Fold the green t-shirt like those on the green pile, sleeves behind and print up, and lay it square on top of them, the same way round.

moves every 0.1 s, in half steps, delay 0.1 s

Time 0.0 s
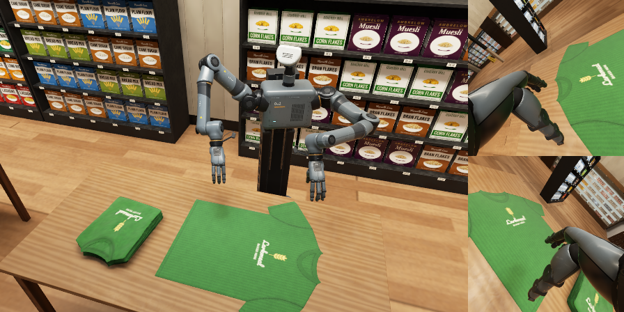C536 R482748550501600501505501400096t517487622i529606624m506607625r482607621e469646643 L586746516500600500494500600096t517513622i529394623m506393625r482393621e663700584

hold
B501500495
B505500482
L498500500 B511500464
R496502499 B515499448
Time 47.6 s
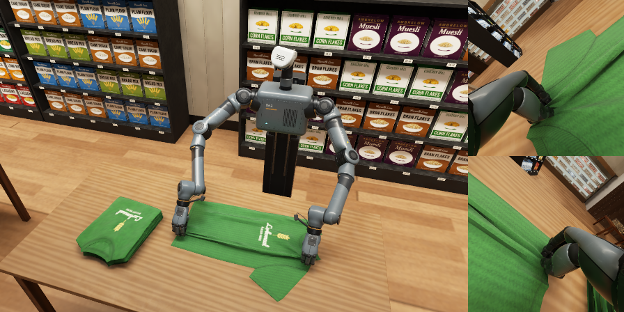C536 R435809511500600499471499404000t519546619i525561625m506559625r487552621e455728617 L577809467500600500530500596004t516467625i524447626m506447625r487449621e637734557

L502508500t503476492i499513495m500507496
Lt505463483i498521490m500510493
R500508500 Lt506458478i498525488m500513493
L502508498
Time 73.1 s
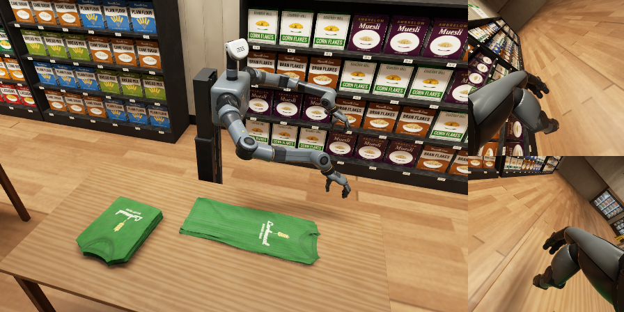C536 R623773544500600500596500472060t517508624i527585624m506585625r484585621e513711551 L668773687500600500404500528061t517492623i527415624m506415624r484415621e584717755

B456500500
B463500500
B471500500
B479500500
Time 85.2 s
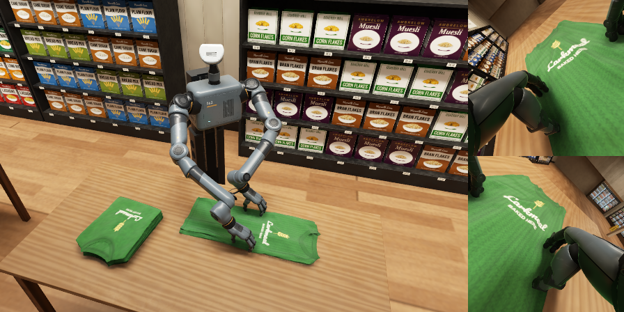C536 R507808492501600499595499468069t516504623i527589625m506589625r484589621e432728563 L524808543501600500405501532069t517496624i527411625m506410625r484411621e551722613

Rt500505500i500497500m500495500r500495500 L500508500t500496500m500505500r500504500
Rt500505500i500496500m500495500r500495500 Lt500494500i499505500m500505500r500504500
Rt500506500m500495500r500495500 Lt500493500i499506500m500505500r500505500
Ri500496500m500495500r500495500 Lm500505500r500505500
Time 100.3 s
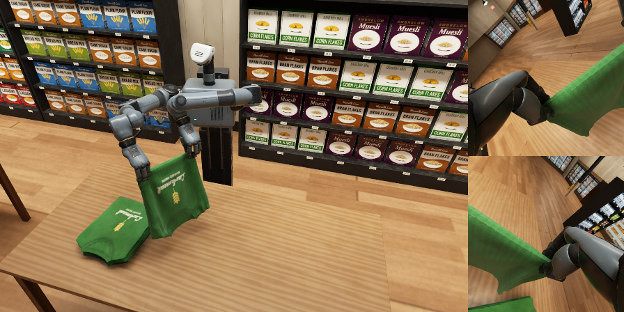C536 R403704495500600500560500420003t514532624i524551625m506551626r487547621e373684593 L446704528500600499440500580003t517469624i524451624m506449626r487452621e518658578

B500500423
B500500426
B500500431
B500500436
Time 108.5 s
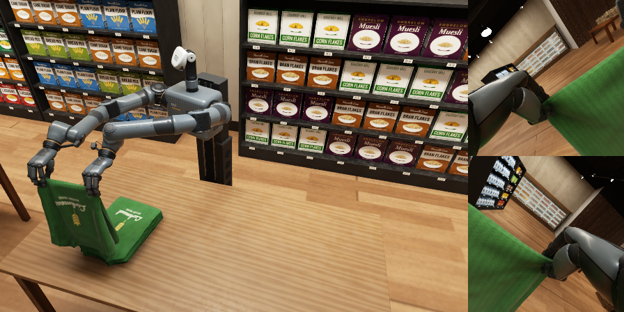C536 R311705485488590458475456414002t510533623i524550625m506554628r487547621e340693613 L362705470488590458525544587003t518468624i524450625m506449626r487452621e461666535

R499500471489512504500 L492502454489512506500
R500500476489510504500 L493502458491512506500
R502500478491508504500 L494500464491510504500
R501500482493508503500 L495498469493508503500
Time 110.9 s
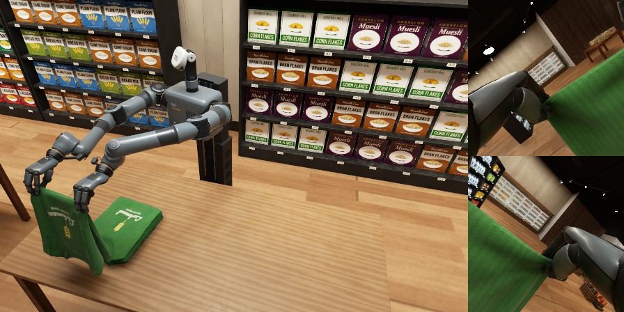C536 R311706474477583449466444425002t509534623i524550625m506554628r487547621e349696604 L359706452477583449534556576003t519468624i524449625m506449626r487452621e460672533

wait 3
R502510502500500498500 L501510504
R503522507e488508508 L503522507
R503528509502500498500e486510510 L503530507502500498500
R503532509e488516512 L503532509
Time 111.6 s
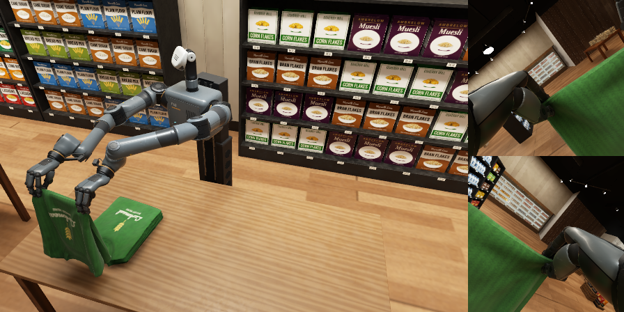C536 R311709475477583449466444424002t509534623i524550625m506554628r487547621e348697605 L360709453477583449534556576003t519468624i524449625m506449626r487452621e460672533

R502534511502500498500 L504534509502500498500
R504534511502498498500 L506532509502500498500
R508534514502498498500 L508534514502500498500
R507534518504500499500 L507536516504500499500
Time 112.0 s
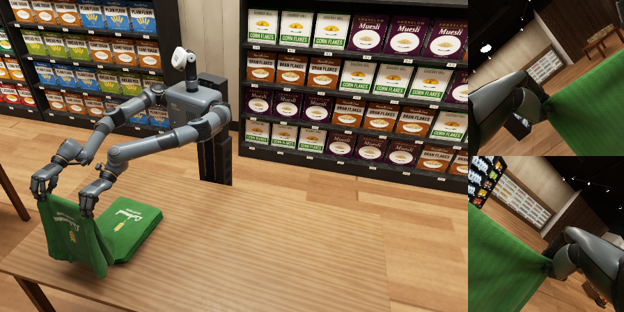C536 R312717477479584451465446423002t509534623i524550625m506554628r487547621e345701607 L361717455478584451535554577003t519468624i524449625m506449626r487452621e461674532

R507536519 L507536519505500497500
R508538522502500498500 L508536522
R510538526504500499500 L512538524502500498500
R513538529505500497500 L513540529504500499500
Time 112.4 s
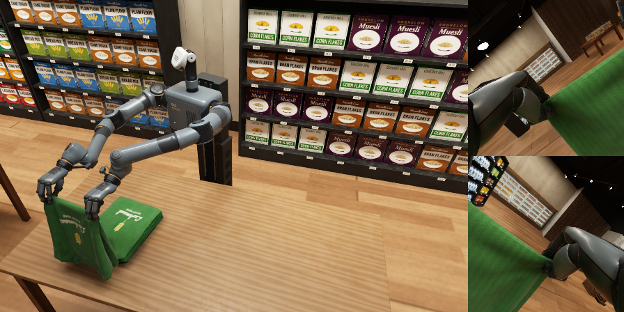C536 R314725482479586453465449422002t509534623i524550625m506554628r487547621e342706612 L362725459479586453535552578003t519468624i524449625m506449626r487452621e463676531

R515538531 L517538531504500499500
R518540534504500499500e479520535 L516538535505502497500
R518540538504500499500 L518538538505500497500
R519540540505500497500 L519538540504500499500
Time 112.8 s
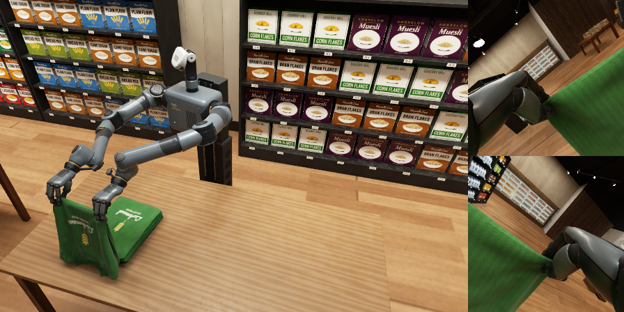C536 R317734489480587456464451420002t509534623i524550625m506554628r487547621e337711619 L366734467480587456536549580003t519468624i524450625m506449626r487452621e467677530

R519540542505500497500 L519540542505500497500
R521538542505498497500 L521540542505500497500
R520540544504498499500 L522540545505500497500
R522540545504500499500 L522540545505500497500
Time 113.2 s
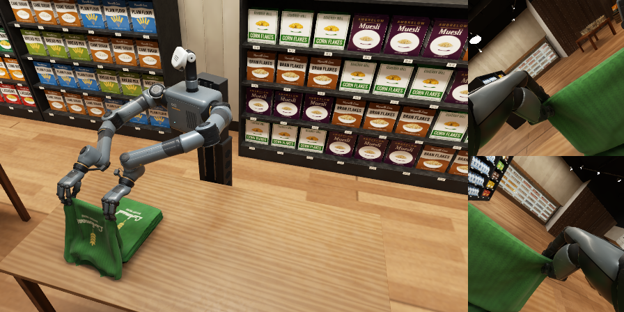C536 R321743498482589458464455419002t509534623i524550625m506554628r487547621e334717627 L370743476482589458537546581003t519468624i524450625m506449626r487452621e470678529

R520540544507500497500 L522540545504500499500
R520540544e487508536 L520540544504500499500
R521540542505500497500e490508535 L521540542505500497500
R519540542507500497500e496518534 L519540542507500497500
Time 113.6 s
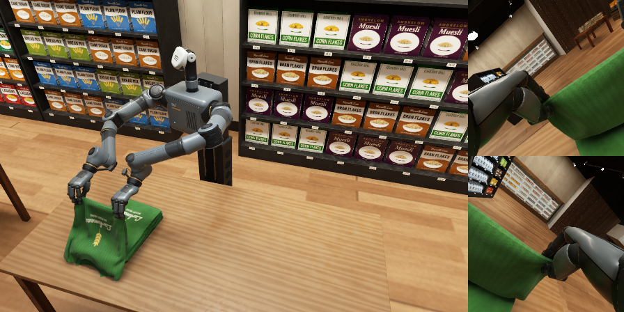C536 R326752508483591461463458417002t509533623i524550625m506554628r487547621e331721636 L375752486483591461537542583003t519468624i524450625m506449626r487452621e473679528

R519538540507500497500e496516532 L519538540507500497500
R518538538507500497500 L519538540507500497500
R518538538507500497500 L520538538507500497500
R518538538507500497500 L518536538505500497500
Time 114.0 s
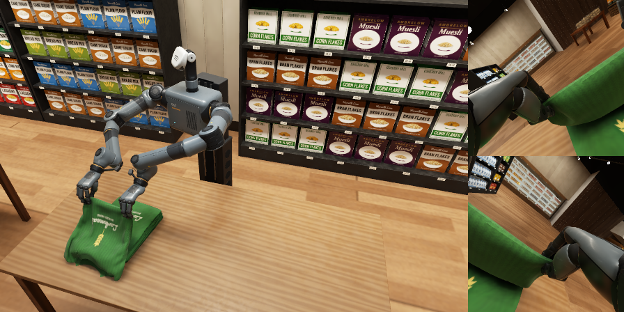C536 R330760517485593466462462416002t509533623i524550625m506554628r487547621e330724643 L379760495484593466538538585002t519468624i524450625m506449626r487452621e474681528

R518536538505500497500 L516534535505500497500
R516534537505500497500 L516534537507502495500
R516532535507500497500 L516532535507500497500
R517530531 L516530533505500497500
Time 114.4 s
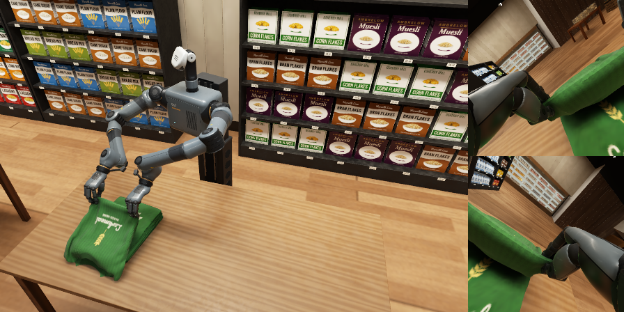C536 R333768526487594469461467414002t509533623i524550625m506554628r487547621e330727650 L382768503487594470539533586002t519468624i524450625m506449626r487452621e474684527

R515530531504500499500 L516530533505500497500
R515526531507500497500 L515528531504500499500
R513526531507500497500e497498518 L513526529504502499500
R513524527e497498518 L511524526505500497500
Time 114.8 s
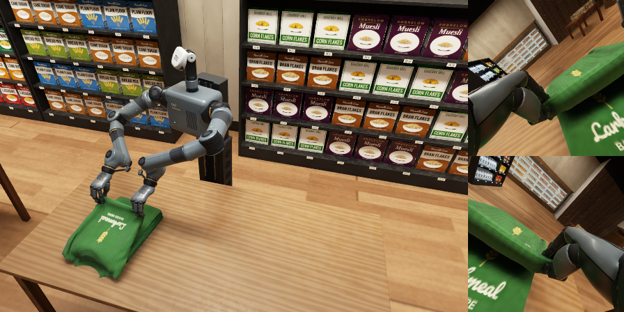C536 R337774533488596473460470413002t509533623i524550625m506554628r487547621e330729654 L386775511488595473539530587002t519468624i524450625m506449626r487452621e474686527

R512522524504500499500e501504516 L512522524505500497500
R512520524505498497500e501504516 L512520524504500499500
R510518522e501502514 L510518522
R509516518502500498500 L509516518502500498500
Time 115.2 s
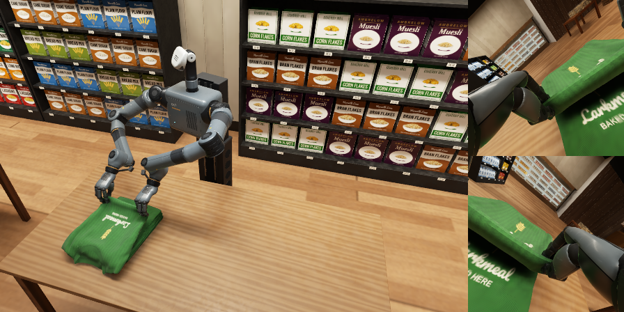C536 R339779538490596476461473412002t509533623i524550625m506554628r487547621e330730658 L388779516489596475539527588002t519468624i524450625m506449626r487452621e474689527

R506508511 L506508511
hold
L500500500
hold
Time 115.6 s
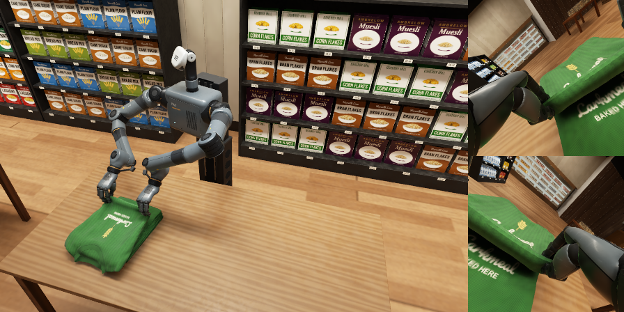C536 R340781540490597476460474412002t509533623i524550625m506554628r487547621e330730660 L389781518490597476540526588002t519468624i524450625m506449626r487452621e473690527

hold
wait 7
R503504505 L503502505
R504506509498500502500 L504506509498500502500
R506508513 L506510513
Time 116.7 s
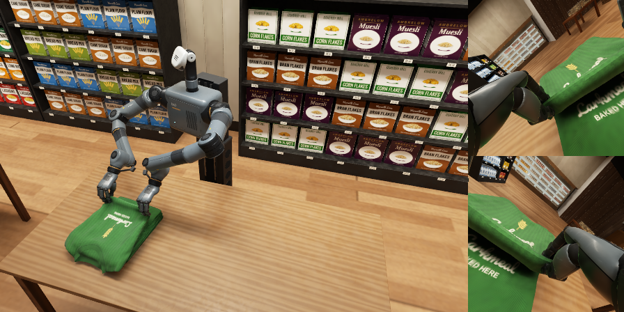C536 R341782541490597476460474412002t509533623i524550625m506554628r487547621e330731660 L389782518489596476540526588002t519468624i524450625m506449626r487452621e473690527

R505510515498500502500 L507510516498500502500
R507512518498500502500 L507510516
R509512518496500501500 L509512518496502501500
R509512518496500501500 L509514520
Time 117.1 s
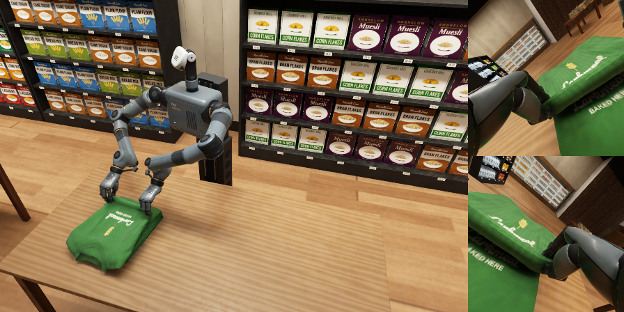C536 R342784544488596474461471413002t509533623i524550625m506554628r487547621e331732664 L391784522488596474539529587002t519468624i524450625m506449626r487452621e473692527

R509512520496500501500 L511514520496500501500
R511514520496500501500 L511514520496500501500
R510516522495498503500 L510514522496500501500
R510516522495500503500 L510514522495500503500
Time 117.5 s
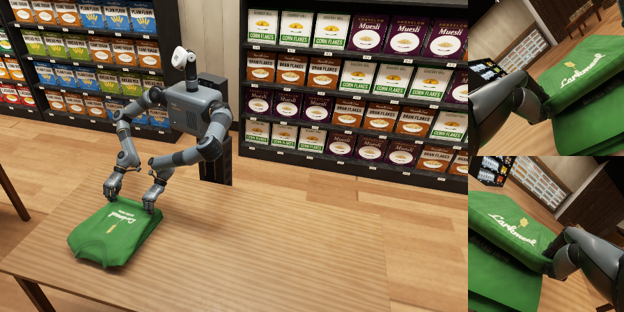C536 R344787548487595470461468414002t509533623i524550625m506554628r487547621e333735668 L393787526487595471539532586002t519468624i524450625m506449626r487452621e471694527

R510516522496500501500 L510516522495500503500
R513514521496500501500e507506519 L511516520494500501500e481510505
R511514520495500503500e506506521 L511514520494500501500e475504506
R509514520495500503500e510510522 L508512522495500503500e470498507
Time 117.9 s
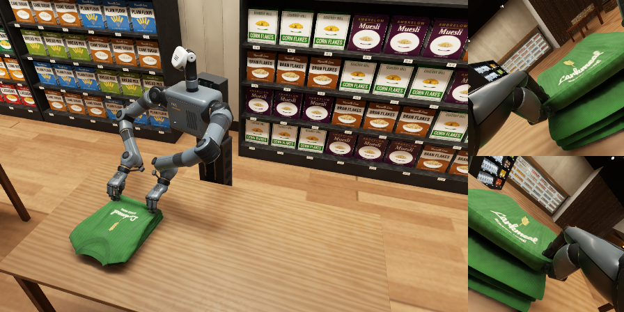C536 R346790553485593467462464415002t509533623i524550625m506554628r487547621e335737673 L395790530485593466539537585003t519468624i524450625m506449626r487452621e469697528

R509514520496500501500e510510522 L509512520495500503500e466494510
R509514520496500501500e511508520 L509510518496500501500e466494510
R507516519496500501500e509506518 L507510518496500501500e470498509
R507516518e509506516 L508510514e474500510
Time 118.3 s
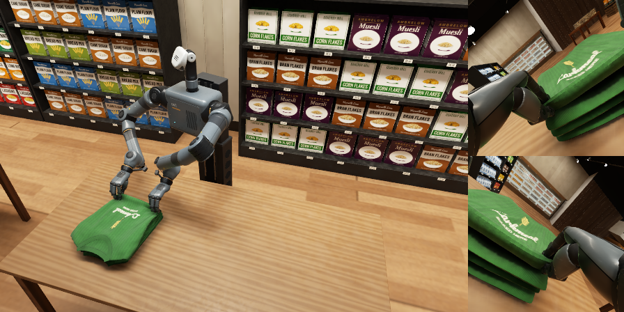C536 R348791556483591463462459417003t509533623i524550625m506554628r487547621e337739678 L396792534483591463538541583003t519468624i524449625m506449626r487452621e462696530

R505516515500500500500t512542480e508506514 L506512511498500500500e481502507
R502516511 L504510509e489504504
hold
hold
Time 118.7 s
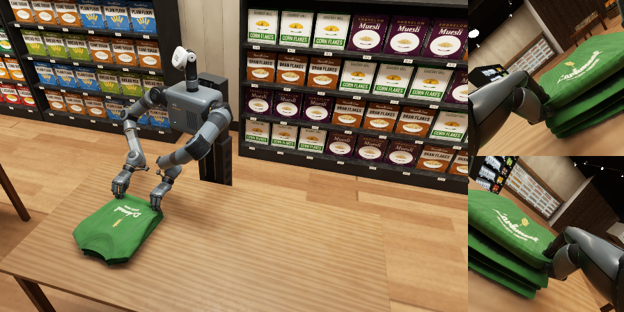C536 R349792558483590461463457418003t510533623i524550625m506554628r487547621e338740680 L397793536482590461537543582003t519468624i524449625m506449626r487452621e458696531

hold
R500504502502500500500t511537484i498480491m500486492r500504500 L502500502t503464483i498521490m500510493r500496501e496492501
R500496502t508513496i500505500m500506497r498519502 L502492502t500487495i500496500m500490499r499485502e489480504
R497498504t507482501i503529501m500526498r497537502 L500492502t498517500i503471501m500470500r497468502e487480504
R499498504t507469500i503534500m500536498r497537499 L500494502t498529500i503467500m500466500r497466500e487486504
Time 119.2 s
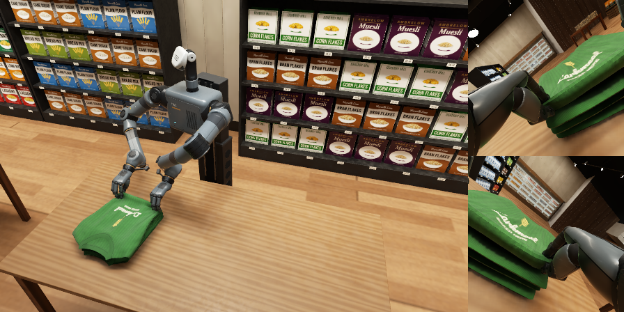C536 R349791558482590461463457418004t510534623i524552625m506556627r487553622e338739681 L397792536482590461537543582004t519467624i524447626m506447626r487448622e456694532

R502494502502500498500t505464500i503530498m500529498r498524498 L502494502502500498500t499536500i503470498m500474499r498478498e489484504
R502496502504500499500t502477499i502518498m500514498 L502496502t500520499i502482498m500485498r499490498e489482506
R502496502t500492499i501507499m500503499r500503499 L502496502502500498500t500506500i501493499r499493498e489484506
R501496504t499501500 L501496504t500499500e489488506
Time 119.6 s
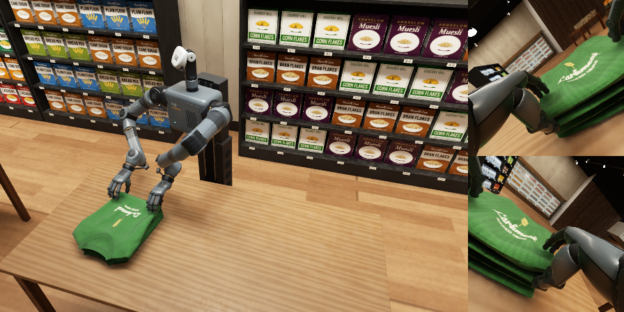C536 R349791559483591463463459417070t518502623i527588625m506590624r484589622e337738681 L398791537483591462538541583069t517498623i527412625m506413625r484416622e454690533

R501492504502500498500 L501494504502500498500e491486504
R503496507 L503496505504500499500e498492502
R503496505502500498500t500501500 L503494505504500499500e502494500
R503496505505500497500 L503494507504500499500e504494499
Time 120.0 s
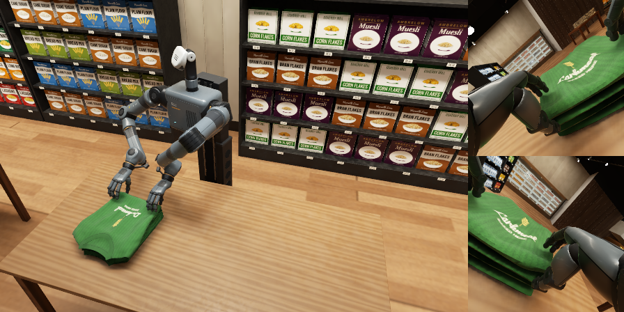C536 R349789560484592464462461416071t517503623i528590625m506590624r484590621e337737681 L398790538484592464538539584071t517497623i527410625m506409624r484410621e452687533

R501492504505500497500 L501494506504500499500e504494499
R503492507504500499500 L503494505505500497500e509496497
R503494507504500499500 L505492507e507490497
R503490507504500499500 L505490507504500499500e506492499
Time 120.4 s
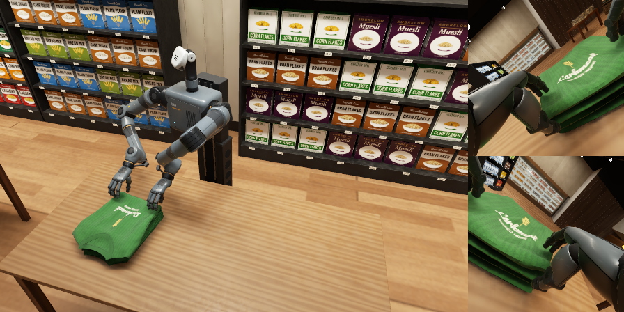C536 R350788562486593467462464415070t517503623i528590625m506590624r484590621e335735681 L399789539485593467539536585071t517497623i527410625m506409624r484410621e454686533

R505488507504500499500 L503488507504500499500
R504486509505500497500 L503486507505500497500
R501482506507500497500 L503482507505500497500
R503480507507500497500 L504482509507500497500
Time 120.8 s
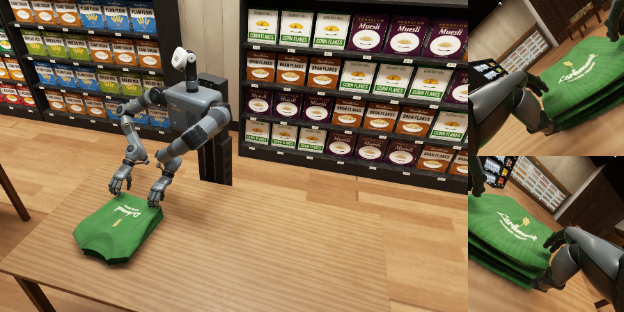C536 R351786563487595470461467414070t517503623i528590625m506590624r484590621e334733682 L399786541487594470539533586071t517497623i527410625m506409624r484410621e456683533

R505474507509500497500 L503476507509500497500
R503468505509500497500 L503468505509500496500
R499460504509500496500 L504460503509500496500
R493452503509500496500e481458493 L506454499509500496500
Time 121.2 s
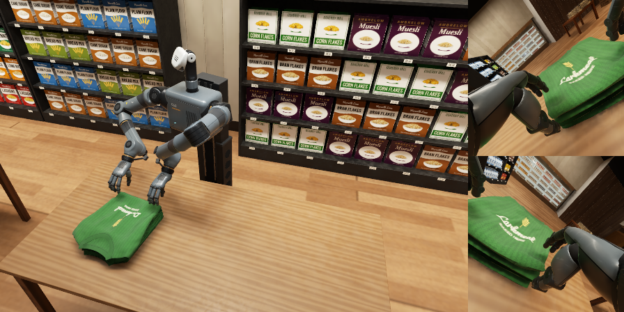C536 R351781565489596476461473412070t517503623i528590625m506590624r484590621e331729681 L400781543489596476540527588071t517497623i527410625m506409624r484410621e459678532

R492446501509500496500e480452488 L507446495511500496500
R490438498511500494500 L506438491511500494500
R487432496513500494500 L506432487511500494500e565456502
R483428493513502494500 L507430485513500494500e573464503
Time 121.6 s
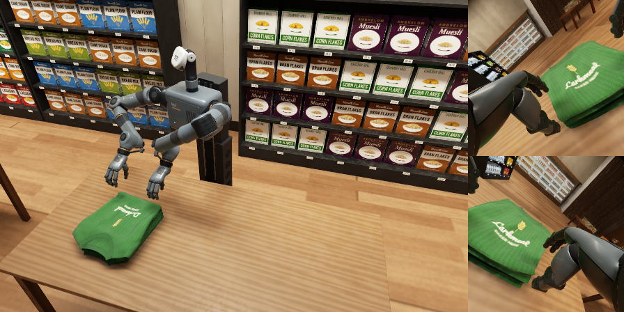C536 R350769565493598483460482410070t517503623i528590625m506590624r484590621e327719679 L401769542493598483541519590071t517497623i527410625m506409624r484410621e468667532

R481424493513502494500 L507428481513500494500
R479424490513500494500 L506426477513500494500
R479426490511500496500 L506428477511500494500
R481432491509500496500 L504432478509500496500
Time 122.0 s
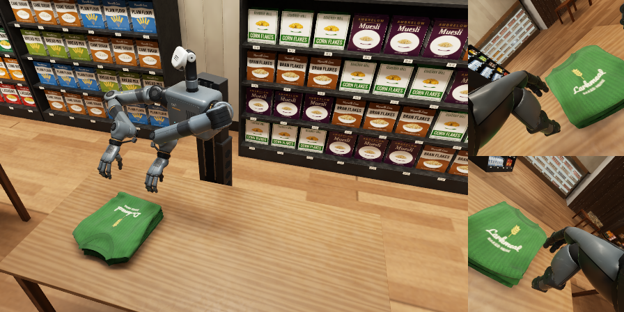C536 R346753564497600493459493409070t517503623i528590625m506590624r484590621e323708675 L403753538497600493541508591071t517497623i527410625m506409624r484410621e484659534

R482440489 L502440478507500497500
R482448489504500499500 L504448480505500497500
R485462491504500499500 L503462484504500499500
R489472492504500499500 L501474486504500499500
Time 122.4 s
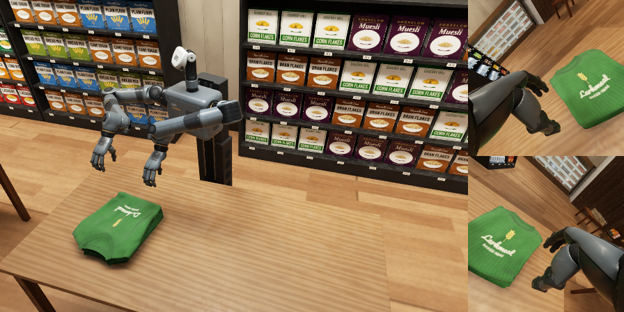C536 R342740562499600498459498409070t517503623i528590625m506590624r484590621e322702671 L404740534499600498541502591071t517497623i527410625m506409624r484410621e494656537

R495486495502500498500 L499488492
L498496498
hold
hold
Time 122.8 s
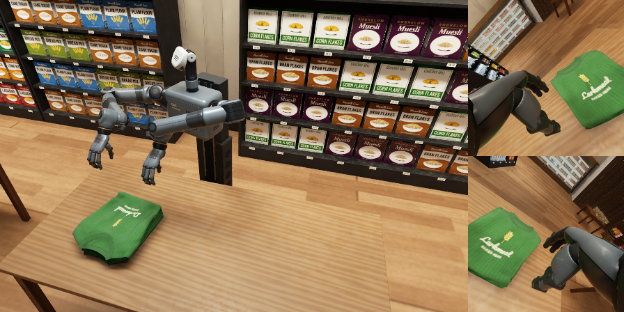C536 R340736561500600500459500409070t517503623i528590625m506590624r484590621e322700669 L404736532500600500541500591071t517497623i527410625m506409624r484410621e496655537

hold
hold
L500502498
L500502498
hold
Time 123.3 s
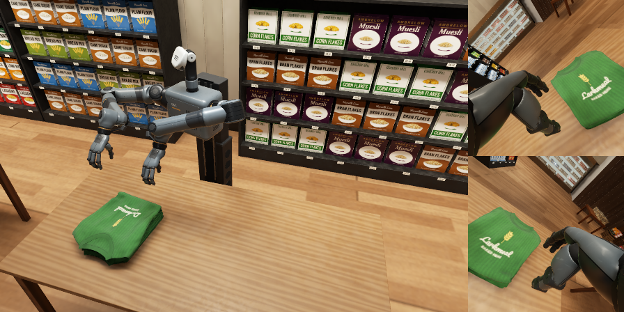C536 R340736561500600500459500409070t517503623i528590625m506590624r484590621e322700670 L404736532500600500541500591071t517497623i527410625m506409624r484410621e496655537

R500500500
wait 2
R489500496 L504500487
R475500489 L509500475
R468500486 L512502468
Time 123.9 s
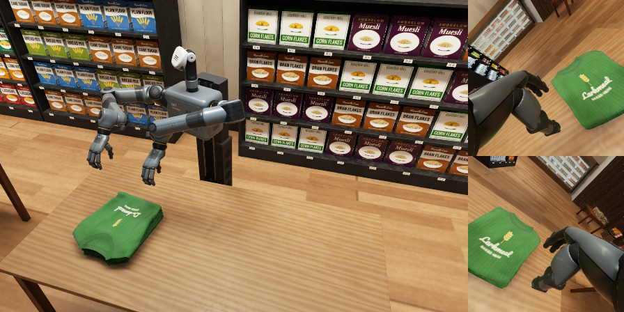C536 R339736560500600500459500409070t517503623i528590625m506590624r484590621e322700669 L404736530500600500541500591071t517497623i527410625m506409624r484410621e497656537

R466500486 L513502464
R462500483 L513500460
R460502483 L512500457
R457502480e498496487 L512502455e516504503
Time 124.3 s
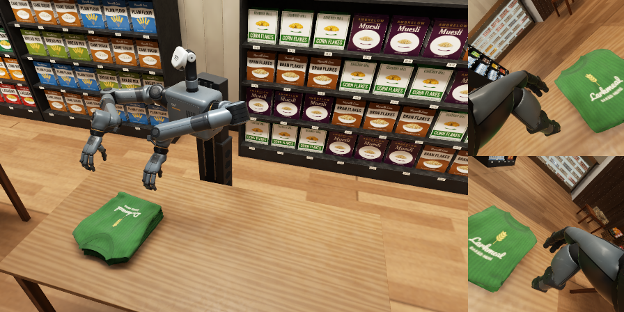C536 R332736557500600500459500409070t517503623i528590625m506590624r484590621e322701668 L407737523500600500541500591071t517497623i527410625m506409624r484410621e502658537

R455502478 L513502452
R454502475 L511502449
R452504475 L512504447
R450506473 L510504445
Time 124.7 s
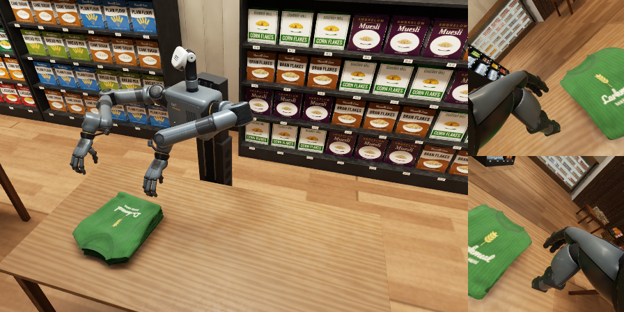C536 R322737552501600500459500409070t517503623i528590625m506590624r484590621e321701664 L410737512500600500541500591071t517497623i527410625m506409624r484410621e505659538

R452506471 L508504445
R455506469 L506506444
R455506469 L504506444
R455508468 L502508443
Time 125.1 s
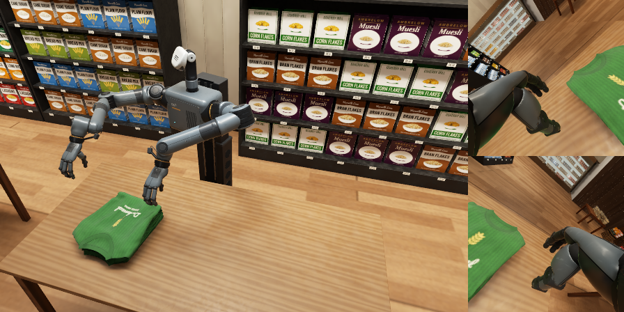C536 R311738545501600500459500409070t517503623i528590625m506590624r484590621e322703658 L412738500500600500541500591071t517497623i527410625m506409624r484410621e506662537

R457510466 L500510445
R459514466 L500516445
R461520467 L497518447
R463522467 L497522451e477510490
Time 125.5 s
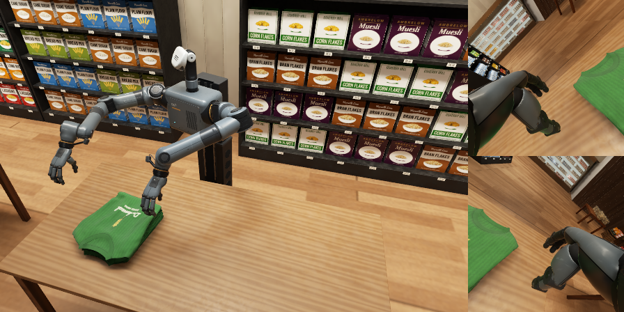C536 R302741538501600500459500409070t517503623i528590625m506590624r484590621e323705649 L412741487500600500541500591071t517497623i527410625m506409624r484410621e504665535

R468526466 L496524453
R470528466 L496526455
R471528468 L496528457
R473526469 L493528458
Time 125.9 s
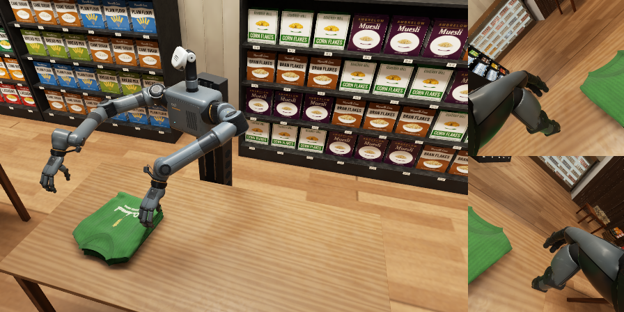C536 R294746530501600500459500409070t517503623i528590625m506590624r484590621e326707639 L412746477501600500541500591071t517497623i527410625m506409624r484410621e499668532

R477528471 L493526462
R480524474 L492524468
R482522476 L493524470
R484520477 L494522475
